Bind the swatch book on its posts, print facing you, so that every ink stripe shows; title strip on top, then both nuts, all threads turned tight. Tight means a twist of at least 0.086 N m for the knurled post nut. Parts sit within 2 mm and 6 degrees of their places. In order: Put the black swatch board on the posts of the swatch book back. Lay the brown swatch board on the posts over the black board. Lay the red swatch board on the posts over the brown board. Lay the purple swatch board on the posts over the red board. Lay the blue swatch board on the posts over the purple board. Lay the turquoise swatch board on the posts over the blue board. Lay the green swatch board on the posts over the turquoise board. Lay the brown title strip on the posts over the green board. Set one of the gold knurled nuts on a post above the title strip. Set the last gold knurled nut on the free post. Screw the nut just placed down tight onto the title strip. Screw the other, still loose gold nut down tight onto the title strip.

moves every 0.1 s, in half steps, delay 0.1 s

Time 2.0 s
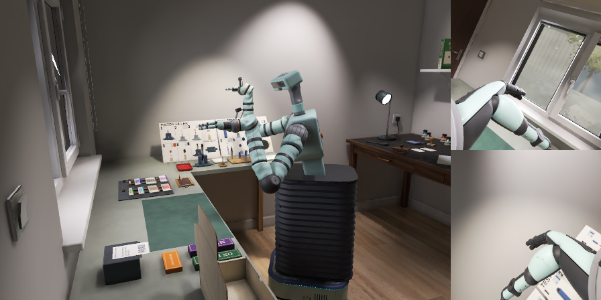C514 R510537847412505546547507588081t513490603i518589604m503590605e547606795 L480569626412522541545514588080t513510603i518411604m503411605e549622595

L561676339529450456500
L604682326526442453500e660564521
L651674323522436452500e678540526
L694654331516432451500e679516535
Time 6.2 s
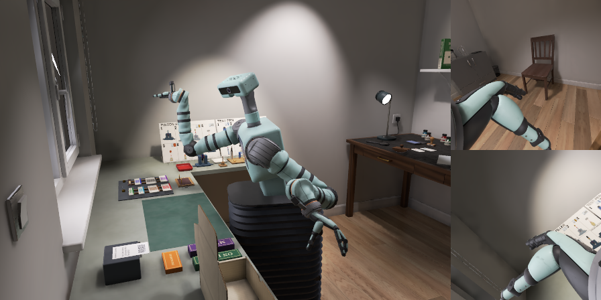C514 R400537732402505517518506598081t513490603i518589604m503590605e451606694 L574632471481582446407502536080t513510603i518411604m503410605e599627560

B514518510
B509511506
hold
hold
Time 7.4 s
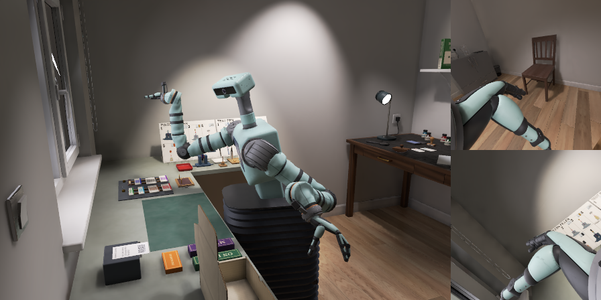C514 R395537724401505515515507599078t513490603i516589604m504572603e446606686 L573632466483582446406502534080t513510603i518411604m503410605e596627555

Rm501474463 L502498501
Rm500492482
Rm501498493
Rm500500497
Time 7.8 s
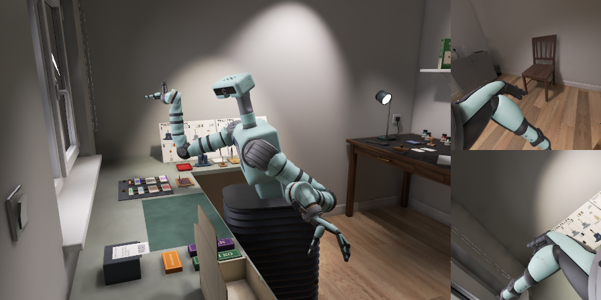C514 R395537724401505515515507599060t513489603i513588604m505537566e446606686 L573632466483582446406502534080t513510603i518411604m503410605e596627555

hold
R505494506501502502500
R509490513505508504500
R515484521510516507500
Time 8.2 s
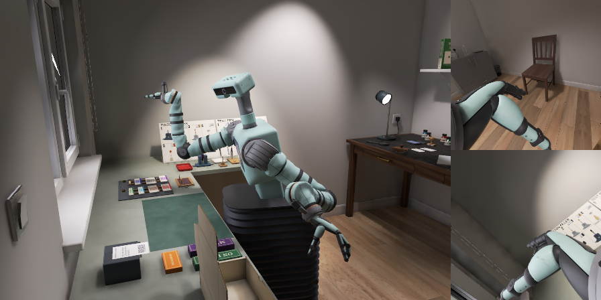C514 R395536724401504517517506598060t513489603i513588604m505537563e446606686 L573632466483582446406502534080t513510603i518411604m503410605e596627555

R523476529517522513500e506512514
R530468532524526517500e509516519
R535458529534530520500e513518527
R539448522541532524500e516522532
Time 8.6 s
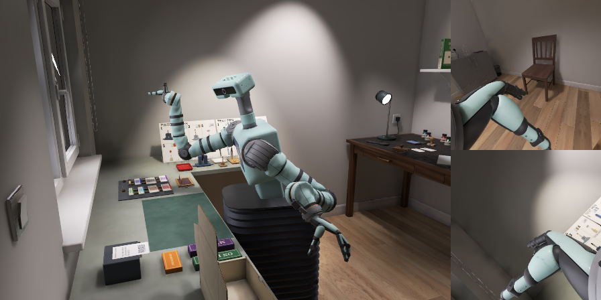C514 R400530731406491533534493594060t513489603i513588604m505537563e448608690 L573632466483582446406502534080t513510603i518411604m503410605e596627555

R542438506550530527500e519522537
R540434484561526528500e523526542
R533436458571520527500e528526548
R521444429581512521500e531528551
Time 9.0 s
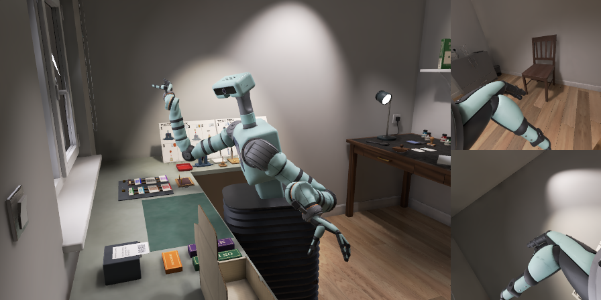C514 R410514728421452539558463572060t513489603i513588604m505537563e453614700 L573632466483582446406502534080t513510603i518411604m503410605e596627555

R504462401590502513500e535526552
R483490379595490502500e538524555
R462526364598482487500e542522556
R442568361598478470500e544518556
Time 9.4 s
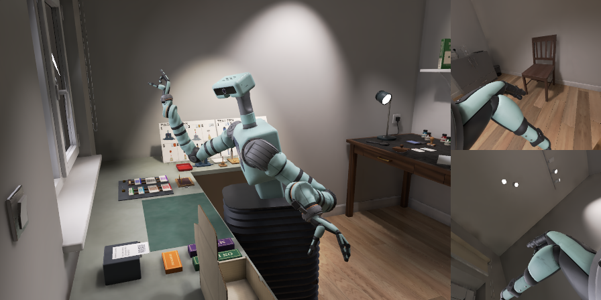C514 R406512701421439495556425534060t513489603i513588604m505537563e461619710 L573632466483582446406502534080t513510603i518411604m503410605e596627555

R430612369595476452500e548514558
R425656393587478436500e550508558
R429690423581484421500e551502561
R441712458573492413500e548496558
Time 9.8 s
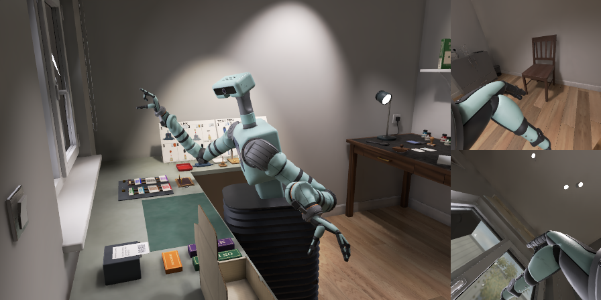C514 R391541678410486459521403488060t513489603i513588604m505537563e468622718 L573632466483582446406502534080t513510603i518411604m503410605e596627555

R457722498563504410500e545494553
R478718533557514410500e544490548
R499702562552524413500e540484543
R517678584547534422500e536480540
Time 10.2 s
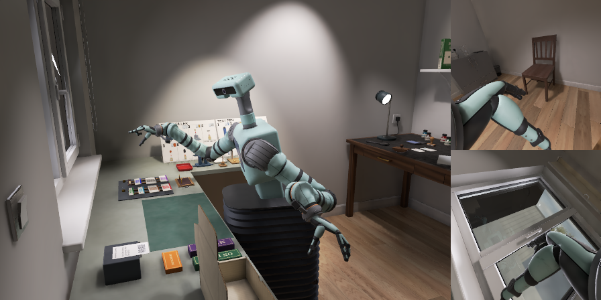C514 R383598682429568480451432446060t513489603i513588604m505537563e481622731 L573631466483582446406502534080t513510603i518411604m503410605e596627555

R530648596542540433500e531480536
R540618599539540443500e525478530
R543588596537540452500e520478525
R541562587533536464500e515480519
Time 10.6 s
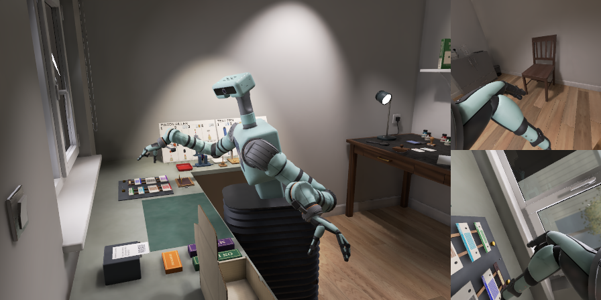C514 R392627706466592520414478454060t513489603i513587604m505537563e488618738 L573631466483582446406502534080t513510603i518411604m503410605e596627555

R537542573529530473500e512484516
R531528557522526481500
R522514538514518487500
R513504518509508492500
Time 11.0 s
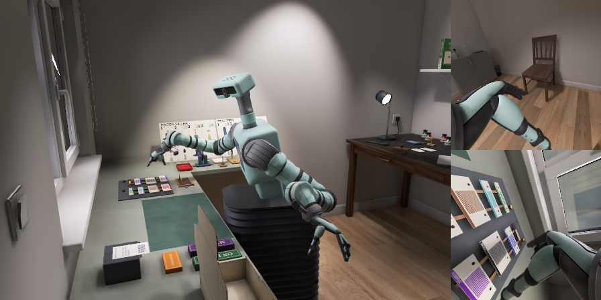C514 R400635720486590540405498470060t513489603i513588604m505537563e491615741 L573632467483582446406502534080t513510603i518411604m503410605e596627555

hold
hold
hold
hold
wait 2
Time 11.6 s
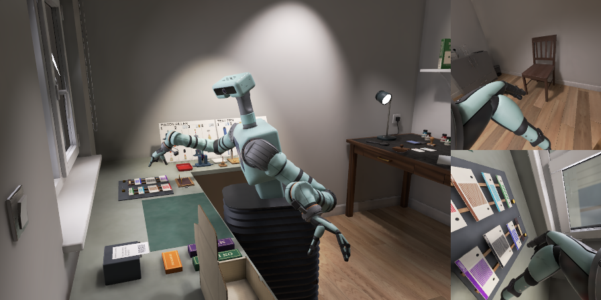C514 R400635720487590542404500470060t513489603i513588604m505537563e490615741 L573632466483582446406502534080t513510603i518411604m503410605e596627555

R502494499
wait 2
Ri500499500
R497504497t500506501i500495501
R493510496t500511501i500495501
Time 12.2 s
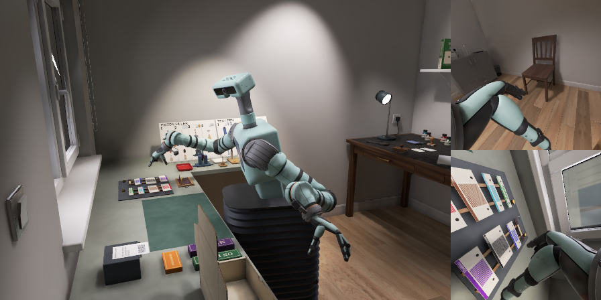C514 R400635720487590542404500470059t513490603i513585605m505537563e490615741 L573632466483582446406502534080t513510603i518411604m503410605e596627555

R493514496t500508501i500497500
R493514496t500505500i500500499
R491512495i500502499
R491512495i500503498
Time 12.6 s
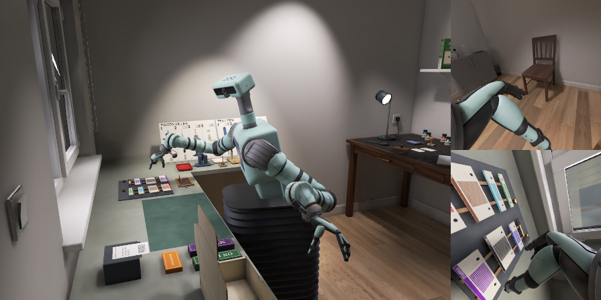C514 R398638719488590542404501470045t513499604i513577607m505537563e489617740 L573632466483582446406502534080t513510603i518411604m503410605e596627555

R493514496501502502500i500503498
R493514496i500504498
R491514495t500507501i500501500m500500499
R491514495t499500500i500506498m500499500
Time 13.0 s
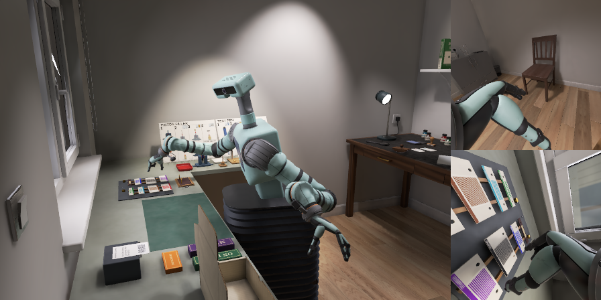C514 R395643718487590542404500471044t513501605i513577607m505537562e487619737 L573632466483582446406502534080t513510603i518411604m503410605e596627555

R492514498t500499500i500503498
R493512496i500503499
R491512495i500502499
R491512495i500503498
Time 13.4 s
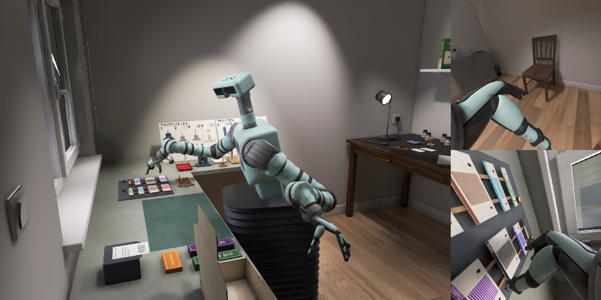C514 R393646717487590542404500471044t513500605i513577607m505536563e486621735 L573632466483582446406502534080t513510603i518411604m503410605e596627555

R493512496i500503498
R495510496t500504500i500504499
R498504499t500515500i500492501m500500498
Rt501526499i501480501m500500497
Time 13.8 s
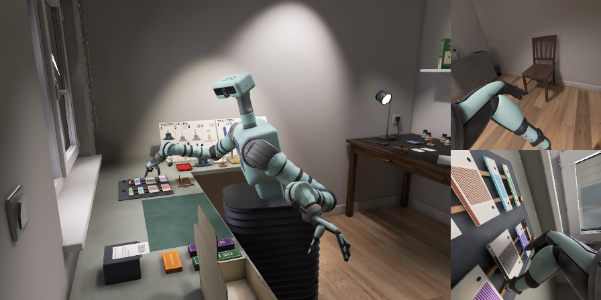C514 R391649717487590542404500471042t513502605i513577607m505536562e485622734 L573632466483582446406502534080t513510603i518411604m503410605e596627555

Rt500495500i500508498m500501500
Ri499513497
Rt499488500i499510497m500500502
Rt500510499i499490498
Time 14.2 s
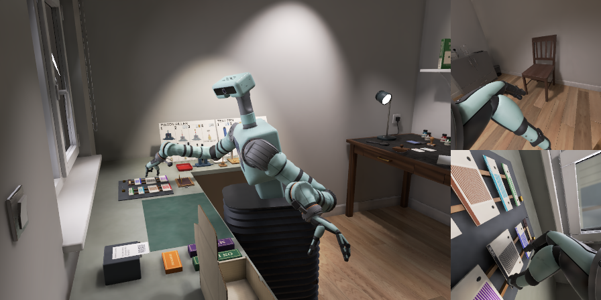C514 R391649717487590542404500471039t513504605i513575607m505537562e485622734 L573632466483582446406502534080t513510603i518411604m503410605e596627555

Rt500509500i500493499
Rt500500499i500501499
Rt500489499i500511499
hold
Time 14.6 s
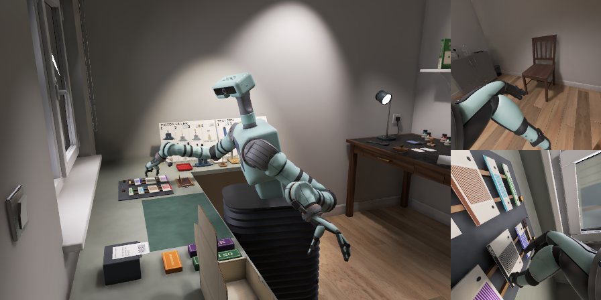C514 R391649717487590542404500471031t513510605i513570606m505536562e485622734 L573632466483582446406502534080t513510603i518411604m503410605e596627555

Rt500493500
hold
hold
Rt500499500
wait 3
R496510499
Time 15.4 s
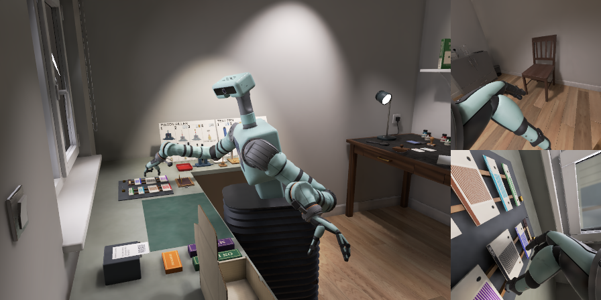C514 R391649717487590542404500471045t513500604i512578605m505536562e485622734 L573632466483582446406502534080t513510603i518411604m503410605e596627555

R492522500
R493526502500498500500
R496526501
R498518501
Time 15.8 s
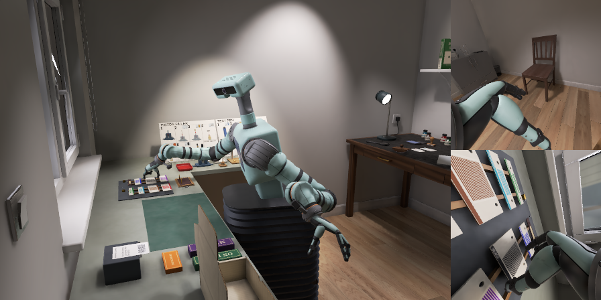C514 R390654717487590542404500471045t513500604i512578605m505536562e485624732 L573632466483582446406502534080t513510603i518411604m503410605e596627555

R500510500
hold
hold
hold
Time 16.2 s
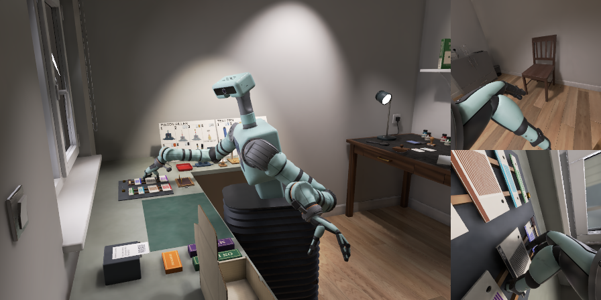C514 R389657717487590542404500470045t513500604i512578605m505536562e485625732 L573632466483582446406502534080t513510603i518411604m503410605e596627555

Rt500505500i500494500
hold
Rt500505500
Rt500501500i500499500
Rt500505500i500494500m500500499
Rt500510500i501489500m500500497
Rt500514500i501485499
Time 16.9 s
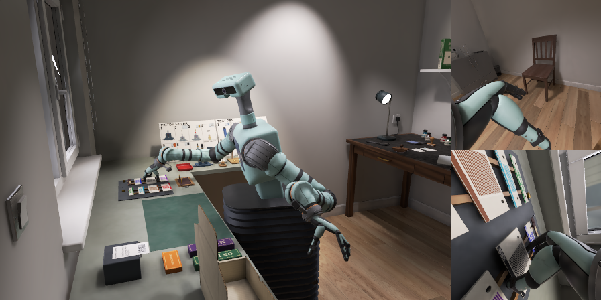C514 R389657717487590542404500470039t513503604i512573605m505536562e485625732 L573632466483582446406502534080t513510603i518411604m503410605e596627555

Rt501514500m500500497
R502492501t501515500i501485499m500500497
R502484501
R504468499m500500497
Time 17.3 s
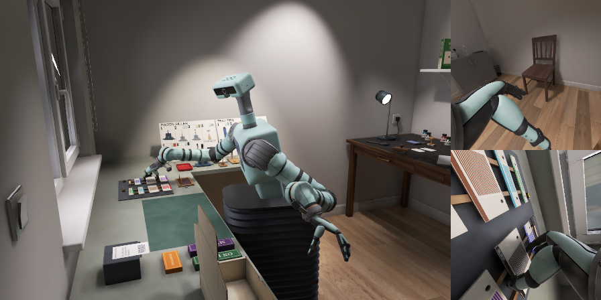C514 R389656717487590542404500470037t513504605i512572605m505537558e485625732 L573632466483582446406502534080t513510603i518411604m503410605e596627555

R509450498
R532444499
R566450496t501516499m500500498
R591466495
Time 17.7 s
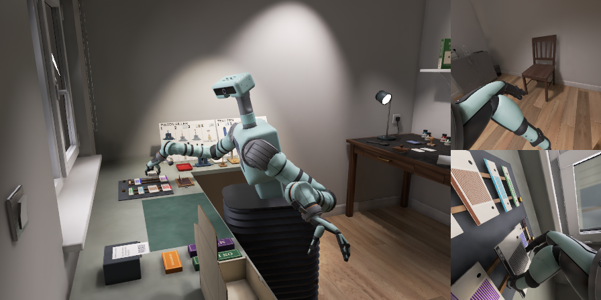C514 R394646717486590542404499470037t513504605i512571605m505537556e486621735 L573632466483582446406502534080t513510603i518411604m503410605e596627555

R604484495e575496534
R607494496t500515499m500501498e583498530
R607498496e586494527
R602500494
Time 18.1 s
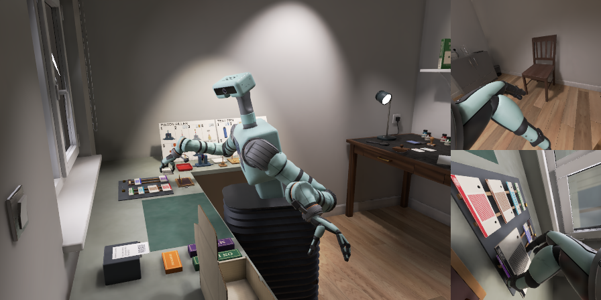C514 R417643716486590542405499470037t513505605i512572605m505537553e503620743 L573632467483582446406502534080t513510603i518411604m503410605e596627555

R595500496
R578508497
R557518498
R534522497
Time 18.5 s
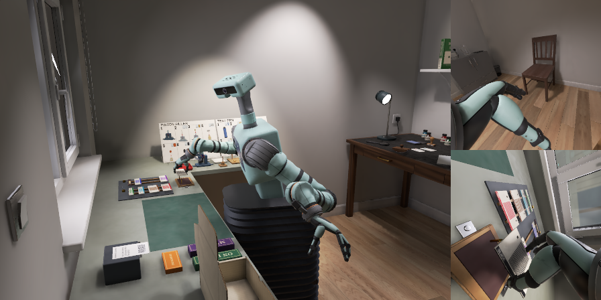C514 R436645715486590542405499470037t513505605i512572605m505538553e520618746 L574632466483582446406502534080t513510603i518411604m503410605e596627555

R513518498
R504510499
hold
R500498500
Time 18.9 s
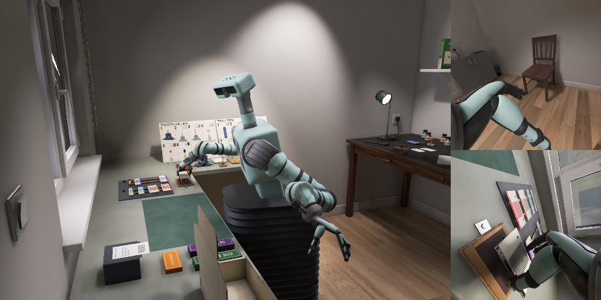C514 R439648715487590542404500470037t513505605i512572605m505538553e526620745 L573632466483582446406502534080t513510603i518411604m503410605e596627555

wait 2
R500500500498500499500
R498502501496500501500
R498502501496500501500
R500500500
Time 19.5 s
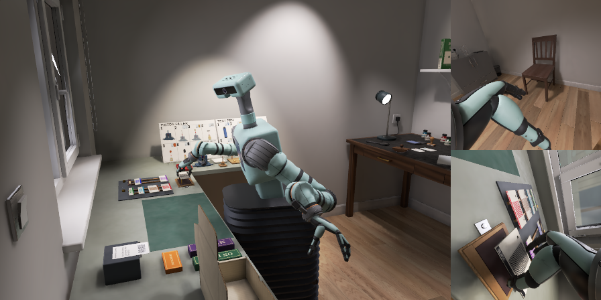C514 R438649715487591540404499470037t513505605i512572605m505538553e526620745 L573632466483582446406502534080t513510603i518411604m503410605e596627555

R501502498
R501502498
R500500500
hold
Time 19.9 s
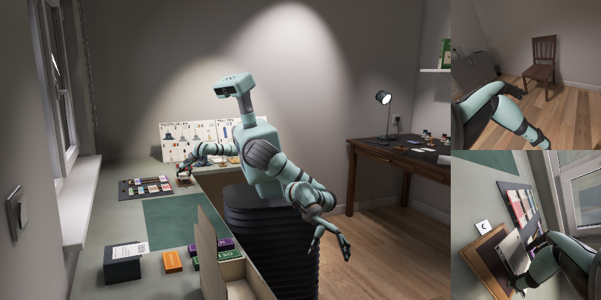C514 R438650715487591540404499470037t513505605i512572605m505538553e526621745 L573632466483582446406502534080t513510603i518411604m503410605e596627555

hold
hold
R502504499
R502512499
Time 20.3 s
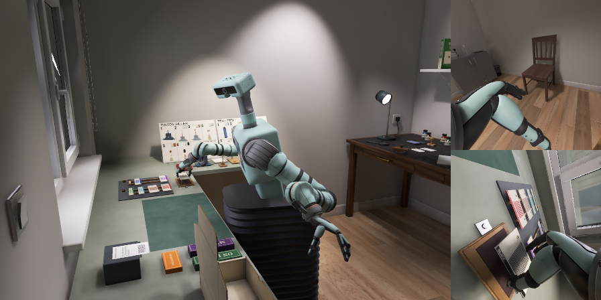C514 R438650715487591540404499471037t513505605i512572605m505538553e526621745 L573632466483582446406502534080t513510603i518411604m503410605e596627555

R500516500
R500518500
R502514499
R502510501t501511500i501489500
